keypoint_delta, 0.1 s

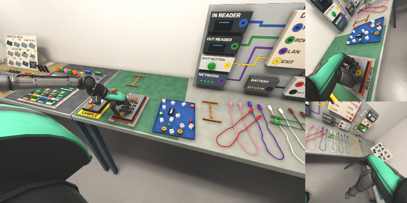R 478 143 -78, -1 100 0, 79 1 61, 96, tips 15 -12 123, 21 106 124, 4 106 125, -13 107 122, -28 104 102. L -172 448 458, 0 100 -2, -88 -1 -48, 20, tips 15 -29 124, 24 -64 126, 6 -64 125, -10 -40 65, -21 -39 59. Base. Camera 505, -2 64 77, 100 3 0

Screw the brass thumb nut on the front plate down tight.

R500500500 L499505500520500503484500496t500496500i500502500m500504500r500500500l500500500 B500500500
